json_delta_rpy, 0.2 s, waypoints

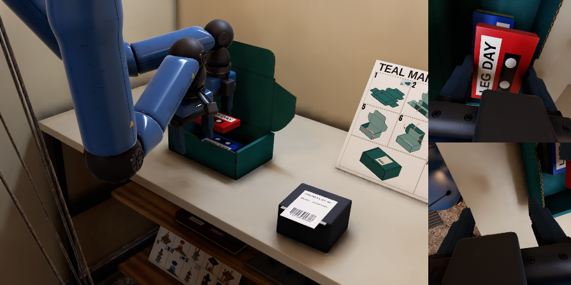R 430 -47 123, 15 8 -99, 99 0 15, 78. L 564 20 116, 0 1 -100, -100 -9 0, 68. Base. Camera -283 -876 680, 61 65 -46, 74 -68 2

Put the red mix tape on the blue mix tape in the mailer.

{"right": {"position": {"x": -0.7, "y": 0.7, "z": 0.3}}, "left": {"position": {"x": 2.4, "y": -4.6, "z": -0.3}, "rotation": {"roll": -0.2, "pitch": -0.2, "yaw": 0.0}, "grip": 0.62}, "base": {"forward": -0.5, "left": 0.2, "turn_left": 0.0}}
